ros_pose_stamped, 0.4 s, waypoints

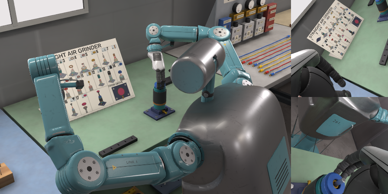R 501 -252 149, 1 -1 -100, -63 78 -1, 39, tips 14 20 124, 24 74 125, 6 73 125. L 490 330 292, 0 0 -100, -71 71 0, 3, tips 15 -34 124, 16 -60 126, 6 -44 74. Base. Camera -256 964 861, 50 -73 -48, -83 -56 -1
right_pose: {position: {x: 0.5006, y: -0.2519, z: 0.1494}, orientation: {x: -0.331, y: 0.944, z: -0.004, w: 0.002}}
right_gripper: {position: 0.0389}
right_thumb: {thumb_x: 0.0145, thumb_y: 0.0201, thumb_z: 0.1242}
right_index: {index_x: 0.0238, index_y: 0.0745, index_z: 0.1254}
right_middle: {middle_x: 0.0065, middle_y: 0.0735, middle_z: 0.1250}
left_pose: {position: {x: 0.4899, y: 0.3296, z: 0.2924}, orientation: {x: -0.382, y: 0.924, z: 0.001, w: 0.002}}
left_gripper: {position: 0.0029}
left_thumb: {thumb_x: 0.0153, thumb_y: -0.0341, thumb_z: 0.1243}
left_index: {index_x: 0.0161, index_y: -0.0599, index_z: 0.1258}
left_middle: {middle_x: 0.0064, middle_y: -0.0440, middle_z: 0.0742}
base: {forward: 0.0000, left: 0.0000, turn_left: 0.000}

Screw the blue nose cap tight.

right_pose: {position: {x: 0.5002, y: -0.2526, z: 0.1483}, orientation: {x: 0.100, y: 0.995, z: -0.002, w: 0.006}}
right_gripper: {position: 0.0244}
right_thumb: {thumb_x: 0.0171, thumb_y: 0.0430, thumb_z: 0.1188}
right_index: {index_x: 0.0228, index_y: 0.0629, index_z: 0.1230}
right_middle: {middle_x: 0.0060, middle_y: 0.0639, middle_z: 0.1225}
left_pose: {position: {x: 0.4900, y: 0.3290, z: 0.2927}, orientation: {x: -0.382, y: 0.924, z: 0.002, w: 0.002}}
left_gripper: {position: 0.0032}
left_thumb: {thumb_x: 0.0152, thumb_y: -0.0341, thumb_z: 0.1243}
left_middle: {middle_x: 0.0060, middle_y: -0.0441, middle_z: 0.0744}
base: {forward: 0.0000, left: -0.0002, turn_left: 0.000}
